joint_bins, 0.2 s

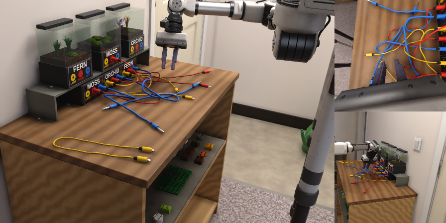R joints 78 91 -89 103 119 -85 -79, 666 -121 96, -11 46 -88, 97 22 0, 24. Torso joints 601. Camera 165 1032 525, 35 -83 -44, -91 -42 5

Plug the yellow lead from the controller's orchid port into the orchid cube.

126 125 123 129 124 112 93 56 127
